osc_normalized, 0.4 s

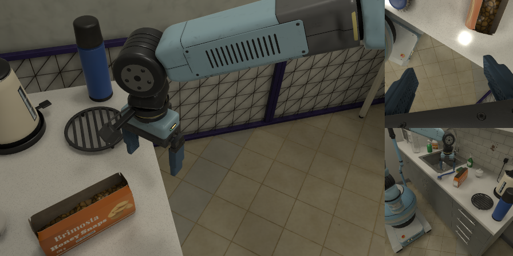R 476 457 213, 0 0 -100, 73 68 0, 94. Camera 11 516 761, 68 -20 -71, -27 -96 1

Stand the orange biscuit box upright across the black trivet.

[0.031, 0.556, -0.152, -0.005, 0.003, -0.315, -1.00]
